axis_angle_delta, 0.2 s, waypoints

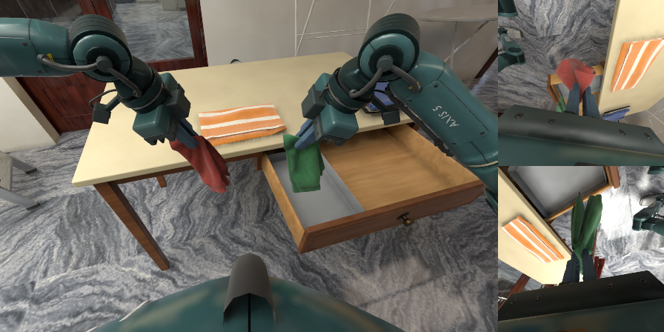R 458 -106 353, 27 31 -91, -96 1 -28, 7. L 462 117 352, 27 -32 -91, 96 -1 29, 8. Base. Head 0 46. Camera 110 0 637, 70 0 -72, 0 -100 0

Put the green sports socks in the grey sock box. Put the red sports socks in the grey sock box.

right position: 0.0 0.1 0.0; rotation: -0.38 -0.24 0.89 0.1
left position: 0.0 0.0 0.0; gripper: 0.8
base: 0.9 -3.6 1.5
head: 0.1 0.0
